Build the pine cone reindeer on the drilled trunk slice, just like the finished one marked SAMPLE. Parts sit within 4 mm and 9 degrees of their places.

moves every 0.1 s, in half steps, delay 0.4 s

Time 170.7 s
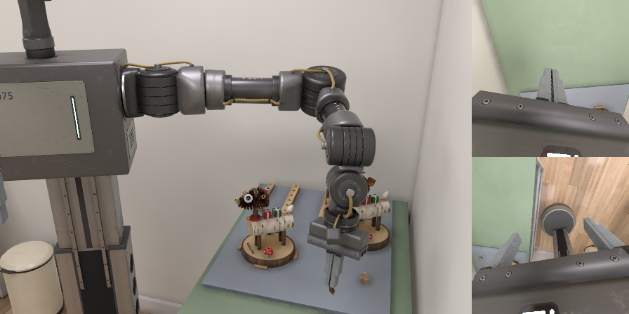C522 R400580383500600500400500492110e353494434 L547651434490599487419499558001e550565502

B500500525
R502500500 L502500502 B500500537
L502504498 B500500547
R505502494 L502502498500498500500 B500500556
L502500504 B500499565
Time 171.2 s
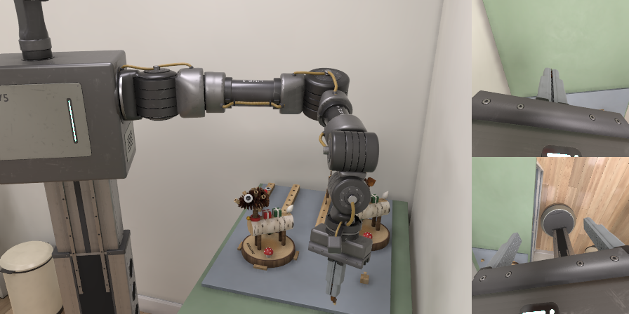C522 R403579382500600500401500490110e355494430 L548650437491599487418500557001e550565503

B500499573
R499498508 B500499578
B500499580
B500499582
L498500498 B500499583
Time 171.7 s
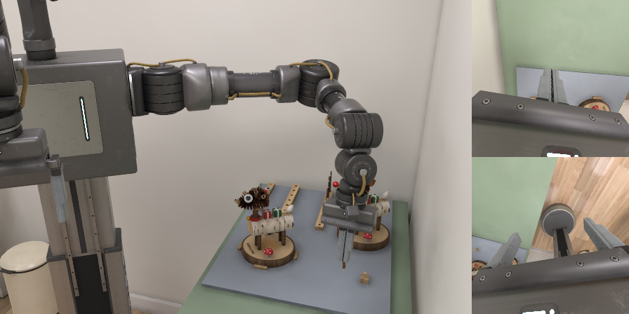C522 R431579387500600500405500469110e373494425 L561651471494599485407500538001e549565538

B501499582
B501499579
R500498502 B500499574
B500499568
L498498498 B500499559
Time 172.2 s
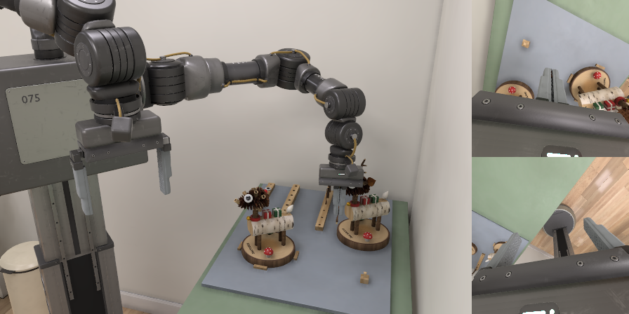C522 R465579405500600500418500443110e399494424 L566651523498599484400500509001e534565583

R496500496 B501499550
B500499540
R496500496 L501498494 B501499530
B500499518
R498500498
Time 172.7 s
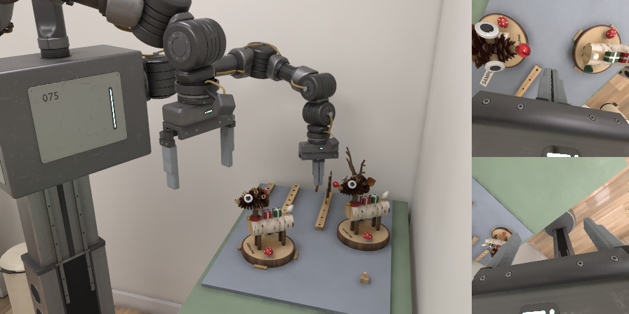C522 R488579426500600500433500426110e419494429 L558651564502599483401500486001e514565614

R498500496 L500500496
hold
R498500496
hold
hold
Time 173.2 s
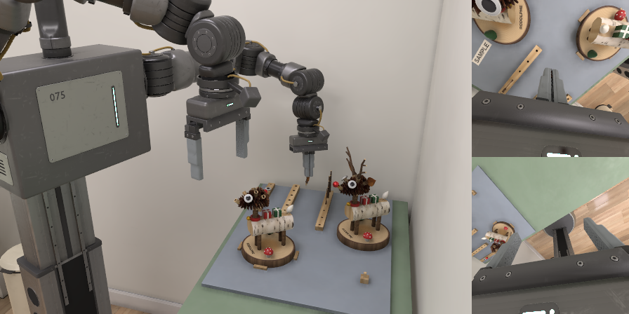C522 R493579432500600500438500422110e424494431 L555651573503599484402500480001e508565621

hold
hold
L498498500
hold
B500500500
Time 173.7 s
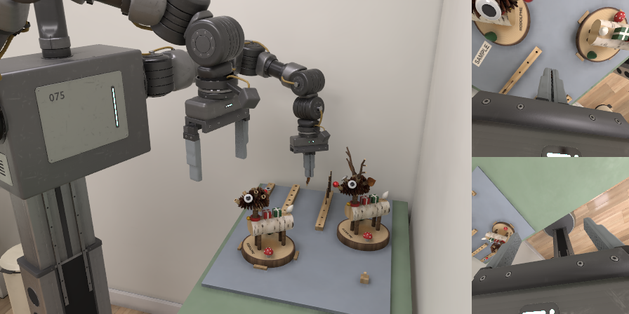C522 R492579431500600500437500422110e423494431 L555651573503599484402500480001e509565621

L493490487502500500500
L485476471504500500500
L471462447512498501500
L460454430522496504500
L457456422526496504500e560476431
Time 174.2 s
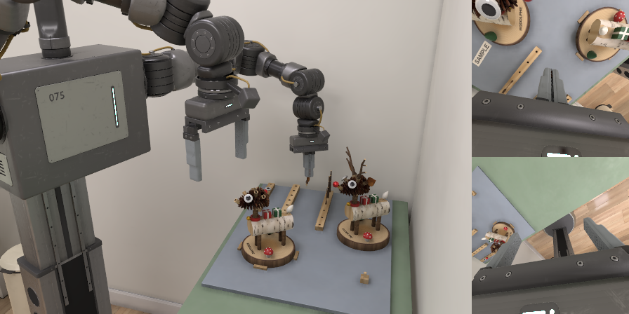C522 R492579431500600500437500422110e423494431 L555650572503599484402500480001e509565621

Re502498498 L458466426524496502500e561454419
L462470430524496502500e561438407
L456470428526494502500e563426383
L449472421530494503500e561418357
L446474411530494503500e551410330
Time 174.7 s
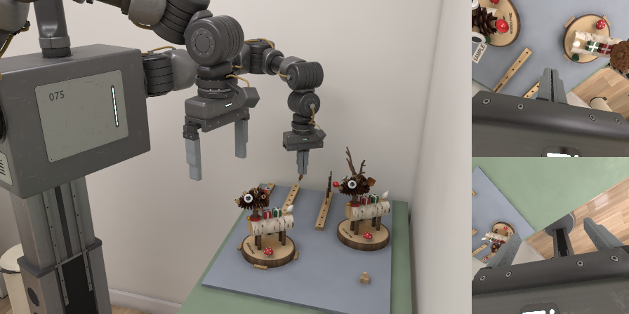C522 R492579431500600500437500422110e424493430 L546641556501600500403501478001e520560609

L446478409530494503500e532412316
L444482407530494503500e517432311
L442490410530494503500e499450307
L441502414528494502500e486474316
L442514427526496500500e480498338
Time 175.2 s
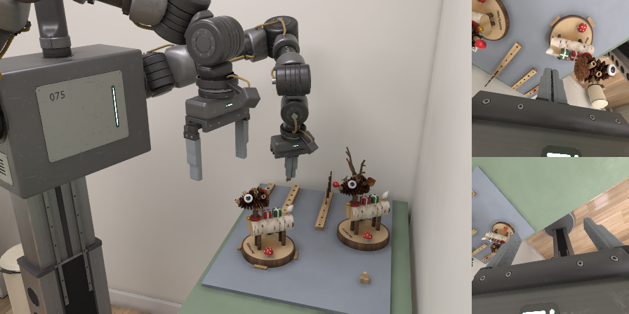C522 R492579431500600500437500422110e423494431 L534634536499597525404506474001e533539572

L450528455518498502500e488524392
L463538489510498501500e499532448
L481532512
L490520521
L497508514
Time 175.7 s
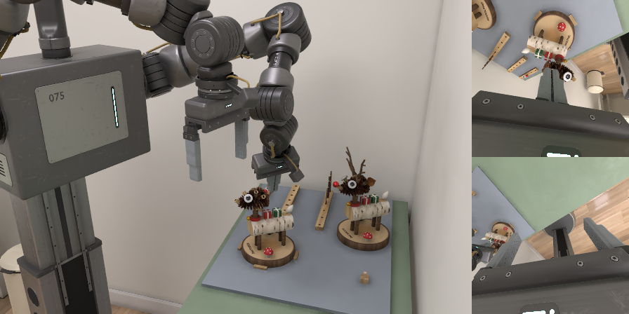C522 R492579431500600500437500422110e423494431 L520635517497588547405512472001e531534530

hold
hold
hold
hold
hold
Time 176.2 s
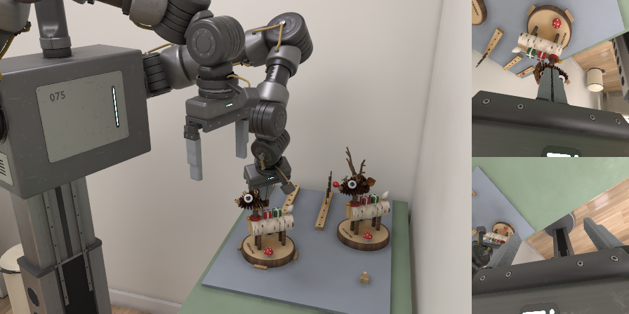C522 R492579431500600500437500422110e423494430 L517640519497588548405512471001e532538529

hold
hold
L500500500
L504500500
L508500503
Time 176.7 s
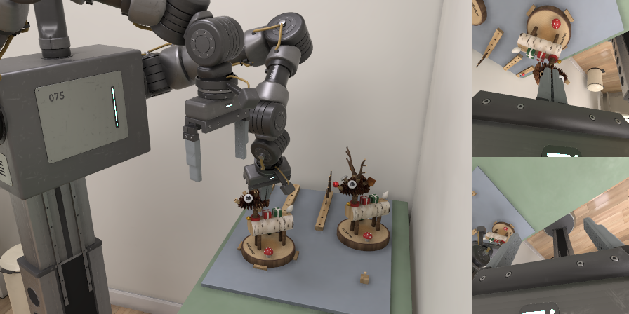C522 R492579431500600500437500422110e423494430 L517640519497588548405512471001e532538529

L510500505
L509500507
L509500507
L507500507
L503502508
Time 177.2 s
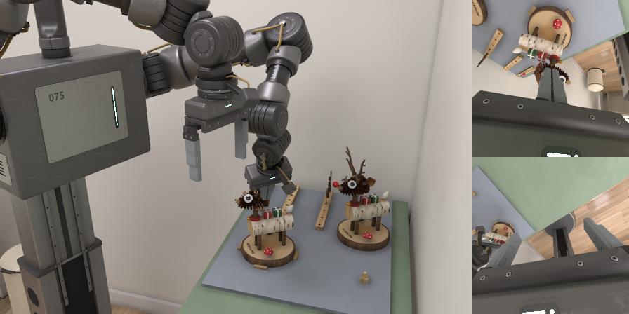C522 R492579431500600500437500422110e423494430 L518640520497588548405512471001e532538530

L499504510
L497506510
L497508510
L497508510
L497506510
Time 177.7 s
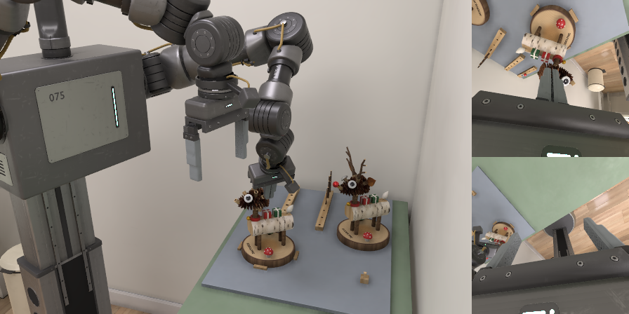C522 R492579431500600500437500422110e423494430 L520641522497588548405512471001e533538532

L497506510
L497506508
L499504506
hold
hold
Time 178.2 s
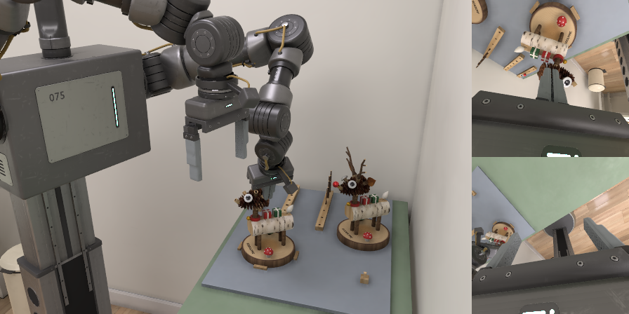C522 R492579431500600500437500422110e423494430 L519643524497588548405512471001e533540533

hold
hold
hold
L500500500500500500515
hold
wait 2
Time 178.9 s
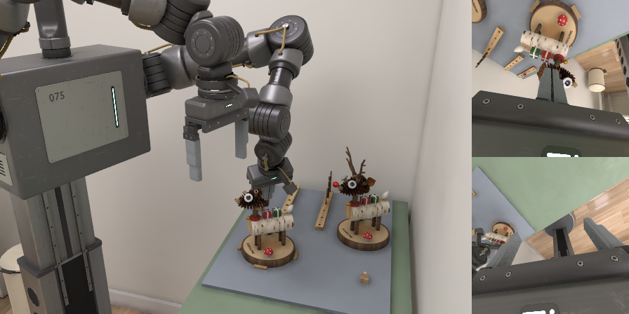C522 R492579431500600500437500422110e423494430 L519643525497588548405512471001e534540534

L498492496
L499478488
L506460482500498500500
L512442483500496498500
L528448506497486492500
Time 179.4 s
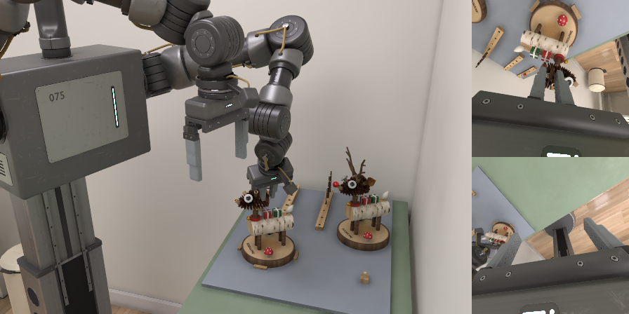C522 R492579431500600500437500422110e423494430 L519643525497588548405512471016e533540534

L546476548493470483500
L559504584492452477500e512500610
L564518596491440471500e509510623
L564524596489434469500e503518629
L560526592487434469500e495524628
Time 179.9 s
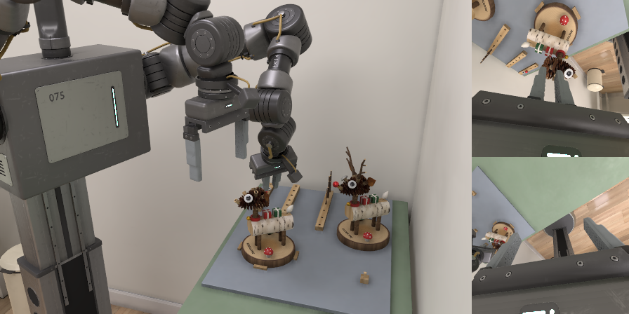C522 R492579430500600500437500422110e423494430 L523632523497589546408515465016e532533541

L556526589489434471500
L554526587488432473500
L558530590488430475500
L560532592486430477500
L558532592488430479500e467558601
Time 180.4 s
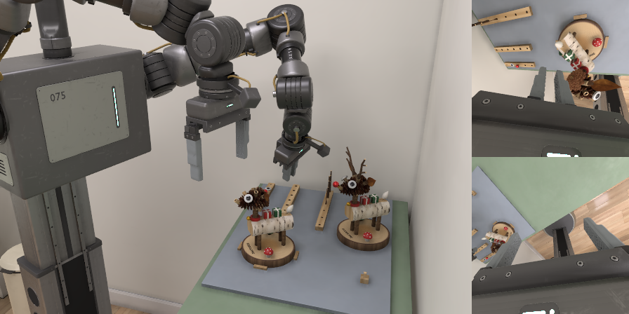C522 R493579431500600500437500422110e423494430 L539637547497594535444528422016e532537573

L558532590488428481500e464560593
L556534589487428483500e465566577
L556536587487428483500e466560565
L554538589489428485500e474550546
L556540587487428487500
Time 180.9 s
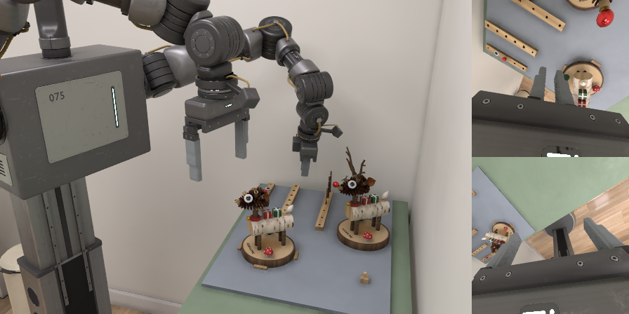C522 R492579431500600500437500422110e423494430 L553645570498597523506523403016e525550599

L557546583487428489500
Re500500502 L557552581487428491500e502530498
L550564573487432493500e514536483
L543578562488438495500e521544466
L532588541490454495500e528554458
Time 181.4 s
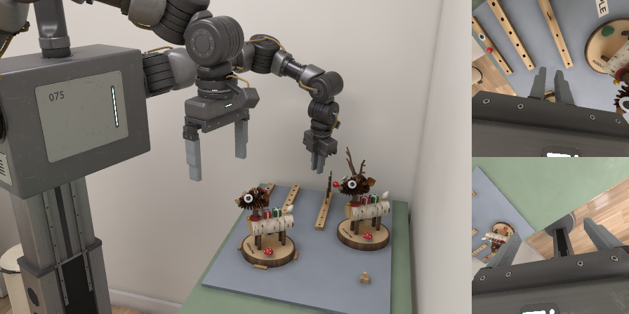C522 R492579431500600500437500422110e423494430 L567655592498599511565509424016e519562610

L520596522494474497500e522564454
L509594507498488498500
L504580496
L501558494
L499540494498502500500
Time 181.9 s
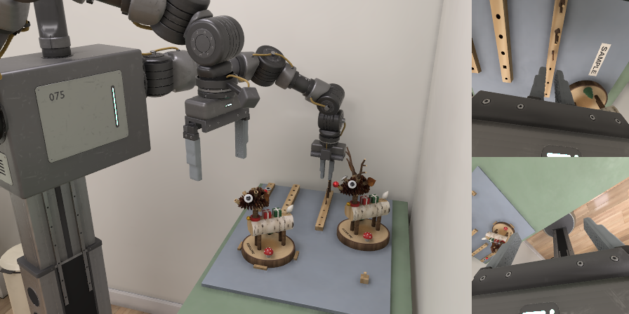C522 R492579431500600500437500422110e423493430 L577673609500600501594500467016e524574601

L498522496
L498510498
hold
hold
L498500500
